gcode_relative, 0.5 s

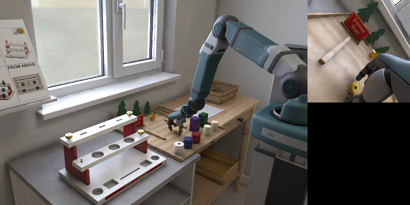R -66 -550 825, -17 -7 -98, -3 -100 8, 25, tips 15 19 125, 15 74 126, 6 44 74. Base. Camera 935 196 1439, -70 -63 -35, -68 73 3

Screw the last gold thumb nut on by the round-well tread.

G91 G1 X-0.2 Y0.4 Z-0.4 A0.0 B0.0 C0.0 S0.0
M100 (thumb) 0.3 7.1 0.2
M100 (index) 0.2 -10.6 0.1
